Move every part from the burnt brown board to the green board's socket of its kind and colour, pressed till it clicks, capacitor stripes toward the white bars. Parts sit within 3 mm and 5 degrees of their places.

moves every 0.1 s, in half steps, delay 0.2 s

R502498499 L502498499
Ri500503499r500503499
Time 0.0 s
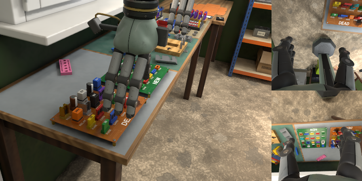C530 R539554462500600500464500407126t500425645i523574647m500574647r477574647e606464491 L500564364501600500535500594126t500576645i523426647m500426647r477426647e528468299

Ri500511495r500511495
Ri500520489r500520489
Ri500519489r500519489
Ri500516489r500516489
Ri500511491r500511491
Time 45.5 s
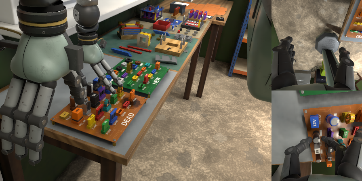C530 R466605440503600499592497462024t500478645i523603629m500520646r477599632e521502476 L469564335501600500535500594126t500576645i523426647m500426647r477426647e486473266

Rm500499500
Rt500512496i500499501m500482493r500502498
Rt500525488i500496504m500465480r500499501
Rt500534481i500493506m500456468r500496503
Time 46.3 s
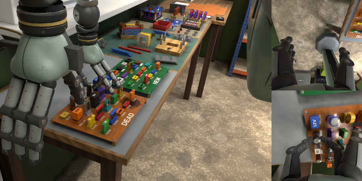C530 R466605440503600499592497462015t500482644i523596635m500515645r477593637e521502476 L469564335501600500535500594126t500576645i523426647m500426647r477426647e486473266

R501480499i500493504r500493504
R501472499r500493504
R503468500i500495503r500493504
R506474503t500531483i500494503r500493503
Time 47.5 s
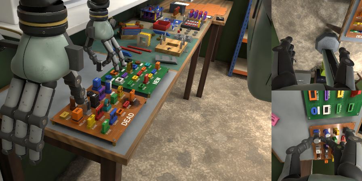C530 R473591458503600498592497462015t500483644i523578645m500515645r477577645e532494488 L469563335501600500535500594126t500576645i523426647m500426647r477426647e486473266

R541498597500500497500
R543504595
R539514588
R533528577
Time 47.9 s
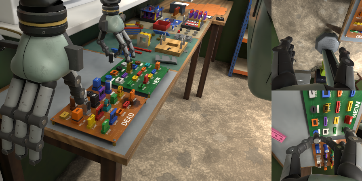C530 R481591479505600498592495462015t500483644i523578645m500515645r477577645e544493496 L469564335501600500535500594126t500576645i523426647m500426647r477426647e485472266

R522538554
R514542528
R507534510501502499500
R503522503
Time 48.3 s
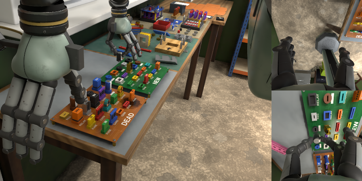C530 R487598494505600497592494462015t500483644i523578645m500515645r477577645e551496501 L469563335501600500535500594126t500576645i523426647m500426647r477426647e485472266

R501510499500500500500
R501502499
hold
hold
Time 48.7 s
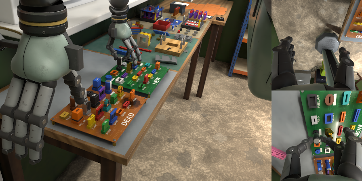C530 R487603495506600498592494461015t500483644i523578645m500515645r477577645e550499501 L469563335501600500535500594126t500576645i523426647m500426647r477426647e485472266

hold
hold
R503498497
hold
R501498499
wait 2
R501498499499500501500
R501500501496500501500
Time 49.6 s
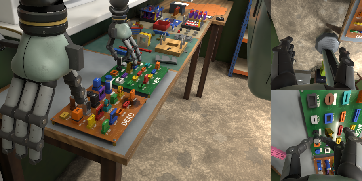C530 R487603495506600498592494461015t500483644i523578645m500515645r477577645e550499501 L469563335501600500535500594126t500576645i523426647m500426647r477426647e485472266

R501504501
R501508501
R501510499
R501510499
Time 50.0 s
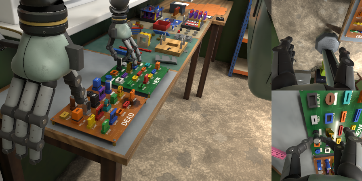C530 R487604495505600495592493462015t500483644i523578645m500515645r477577645e551500501 L469563335501600500535500594126t500576645i523426647m500426647r477426647e485472266

R501514499
R501520501
R501526501
R501528501500498500500
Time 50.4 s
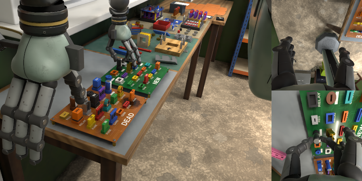C530 R487605495505600496592494461014t500483643i523578645m500515645r477577645e550501501 L469563335501600500535500594126t500576645i523426647m500426647r477426647e485472266

R500522500
R503524500
hold
R503522500
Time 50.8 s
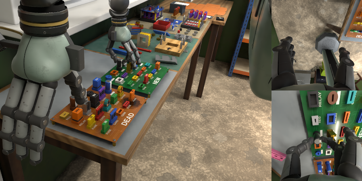C530 R487606495505600496592494462014t500485642i523578645m500516645r477577645e550502501 L469563335501600500535500594126t500576645i523426647m500426647r477426647e485472266

R503514500
R503506500e499496499
R503502500e499492499
R501498499
R501498499
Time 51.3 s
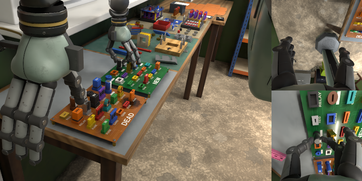C530 R487606495505600496592494462014t500485642i523578645m500516645r477577645e550501501 L469564335501600500535500594126t500576645i523426647m500426647r477426647e485473266

hold
hold
R501498499501500501500
R503496497501500504500
R501494499
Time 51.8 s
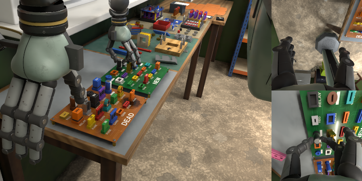C530 R487606495505600496592494462015t500484643i523578645m500516645r477577645e550500501 L469563335501600500535500594126t500576645i523426647m500426647r477426647e486472266

R501494499
Rt500531483i500499500m500455470
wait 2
R501498499t500516493m500474488
R501500499t500499500i500501500m500499500
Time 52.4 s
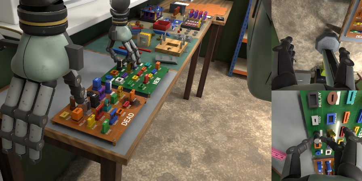C530 R487605495504600496592495462015t500484643i523577645m500516645r477577645e551500502 L469563335501600500535500594126t500576645i523426647m500426647r477426647e486472266

Rm500499500
Rm500500499
R501500499t500500499m500500499
R501498499t500499500i500501499m500501500r500502499
R501496499t500498500m500501500
R503490497
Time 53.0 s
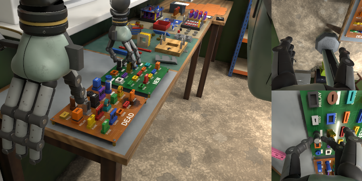C530 R487605495503600496592495462019t500482644i523578645m500518646r477577645e551500501 L469563335501600500535500594126t500576645i523426647m500426647r477426647e485472266

R500478489i500501500
R496466473
R489468443500500497500
R486480414t500499500i500511494m500501500r500510495
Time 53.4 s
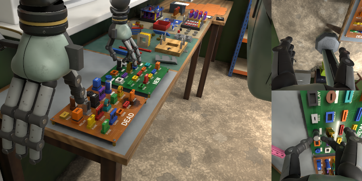C530 R487602493503600496592495462022t500480644i523580644m500519646r477579644e551499502 L469563335501600500535500594126t500576645i523426647m500426647r477426647e486472266

R483490399499500496500t500498501i500516491m500502501r500513493
R481496395499500496500t500497501i500516490r500517490
R480498394499500493500i500511491r500512492
R480498394499500493500r500510492e436502454
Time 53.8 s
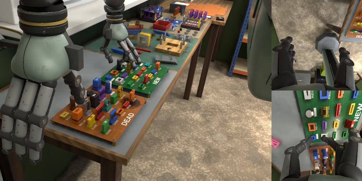C530 R483599475506600496592493462024t500479644i523593637m500521646r477589639e546497498 L469563335501600500535500594126t500576645i523426647m500426647r477426647e486472266

R480498394497500494500m500501500e438502451
R481500395499500496500e443506450
R484506404499500496500r500502498e447510448
R487510415
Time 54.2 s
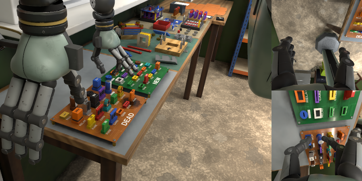C530 R479599452511599495592488462027t500477644i523596635m500522647r477601630e533498489 L469564335501600500535500594126t500576645i523426647m500426647r477426647e485472266

R491522439
R496532467
R500530489
R501520499
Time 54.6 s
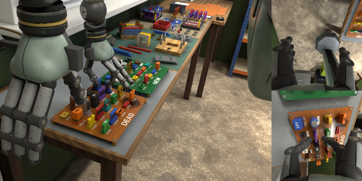C530 R476602436512599495592487462028t500477644i523596635m500522647r477602629e523501479 L469564335501600500535500594126t500576645i523426647m500426647r477426647e485472266

R503510503
R503502500500500500500
R503498500
hold
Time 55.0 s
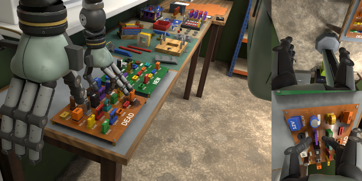C530 R476607435512599495592487462028t500477644i523596635m500522647r477602629e522504478 L469563335501600500535500594126t500576645i523426647m500426647r477426647e485472266

hold
hold
R501498501
R503500503
R503500503
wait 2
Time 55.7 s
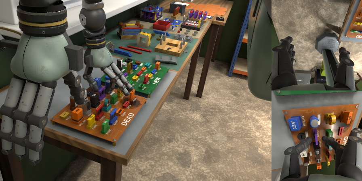C530 R476606435512599495592487462028t500477644i523596635m500522647r477602629e522504478 L469564335501600500535500594126t500576645i523426647m500426647r477426647e485472266

R501500501t500502500i500507494m500497500
R500502503t500504500m500495500
hold
Rt500504500i500503497m500495500
Rt500504500m500495500
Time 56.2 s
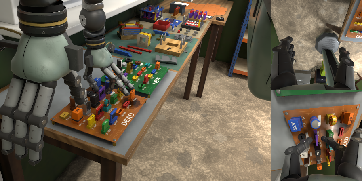C530 R476607436512599495592487462022t500479644i523601631m500519647r477602629e522504478 L469564335501600500535500594126t500576645i523426647m500426647r477426647e485472266

Rm500495500
Rt500504501m500495500
Rt500504501m500495500
R503498500t500504500m500495500
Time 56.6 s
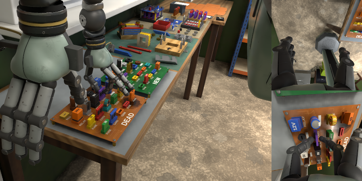C530 R476607436512599495592487462013t500483644i523600632m500513647r477602629e522504478 L469563335501600500535500594126t500576645i523426647m500426647r477426647e485472266

Rt500505500m500495500
Rt500505500m500495500
Rt500505500m500499500
Rt500505498m500492496r500500501
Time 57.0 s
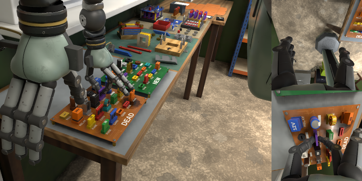C530 R476607436512599495592487462004t500487645i523600632m500509647r477602629e522504478 L469563335501600500535500594126t500576645i523426647m500426647r477426647e485472266

Rt500514493i500500499m500477487r500498502
Rt500522487i500497503m500465477r500494505
Rt500523486i500495504m500464475r500494505
Rt500523486i500494504m500464475r500494505
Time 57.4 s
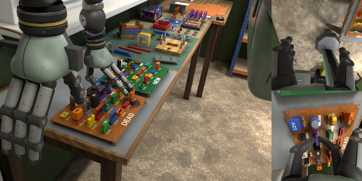C530 R476607436512599495592487462000t500490645i523598633m500507646r477601630e522504478 L469564335501600500535500594126t500576645i523426647m500426647r477426647e485472266

R501492501i500495504r500494505
R501486501i500494504r500493505
R503480500i500494504r500493504
R501474499i500496502r500493504
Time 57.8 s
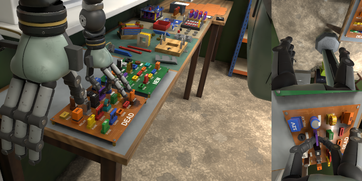C530 R476607436512599495592486462000t500491644i523592638m500507646r477594636e522504478 L469564335501600500535500594126t500576645i523426647m500426647r477426647e485472266

R503472500i500497502r500493504
R503474503t500522487i500497502r500493504
R504462510i500496502r500493504e504460499
R508450520i500499500r500494503e515448510
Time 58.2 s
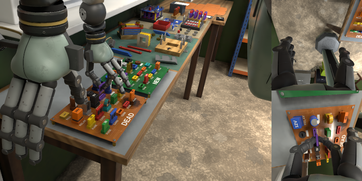C530 R476602436512599495592487462000t500491644i523586641m500507646r477585641e523502479 L469563335501600500535500594126t500576645i523426647m500426647r477426647e485472266

R521446547i500499500e532456527
R534454575499500499500i500498501e549468544
R541472594i500496502e557480550
R543490601499500499500
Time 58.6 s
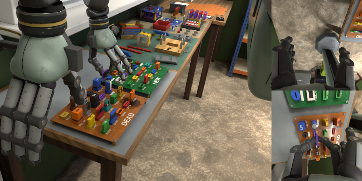C530 R479592443512599495592487462000t500491644i523584643m500507646r477579645e527493482 L469564335501600500535499594126t500576645i523426647m500426647r477426647e485472266

R543500601500500497500
R541506599500500497500
R538522591i500498501r500499500
R534542578
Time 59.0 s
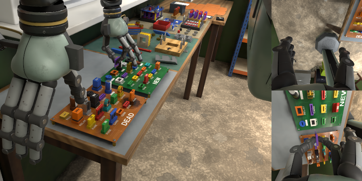C530 R487590464514599494591485462000t500491644i523580644m500507646r477578645e540490493 L469563335501600500535500594126t500576645i523426647m500426647r477426647e486472266

R525552551
R514552526
R506540509
R503526500
